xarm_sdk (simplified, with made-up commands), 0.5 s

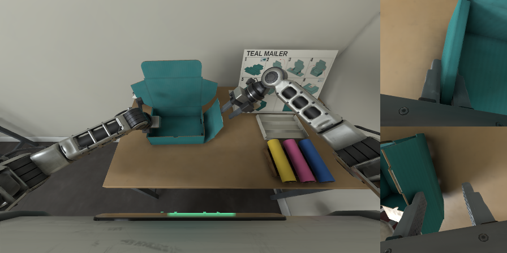R 472 -158 115, 2 53 -85, 1 -85 -53, 50. L 481 180 25, 52 0 -86, 1 -100 1, 9. Base. Head 0 55. Camera 112 0 534, 57 0 -82, 0 -100 0
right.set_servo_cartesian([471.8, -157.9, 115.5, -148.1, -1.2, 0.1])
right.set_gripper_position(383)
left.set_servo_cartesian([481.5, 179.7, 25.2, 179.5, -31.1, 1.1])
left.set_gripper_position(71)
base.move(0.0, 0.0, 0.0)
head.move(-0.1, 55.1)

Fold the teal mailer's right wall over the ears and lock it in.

right.set_servo_cartesian([485.2, -97.2, 97.4, -145.5, -19.4, 0.1])
right.set_gripper_position(541)
left.set_servo_cartesian([481.7, 179.6, 24.3, 179.7, -31.4, 0.6])
left.set_gripper_position(0)
base.move(-0.1, 0.0, 0.0)
